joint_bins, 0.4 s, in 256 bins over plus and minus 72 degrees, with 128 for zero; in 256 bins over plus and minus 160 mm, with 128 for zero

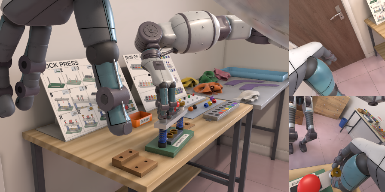R joints 145 37 -109 89 141 -81 -88, 714 -104 138, 0 -2 -100, -66 75 -2, 19, tips 20 37 152, 34 77 154, 9 76 154. L joints 132 85 -63 123 86 -88 37, 599 427 306, 0 0 -100, -100 0 0, 119, tips 22 14 152, 30 -130 154, 6 -130 154. Torso joints 269. Base. Camera 396 625 387, 45 -86 -24, -88 -47 2

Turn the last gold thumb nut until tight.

146 141 109 153 112 180 200 9 128 128 128 128 128 128 128 128 128 128 128 128 128 128 127 128 255 128 128 128 128 128 128 128 128 128 126 128 128 128
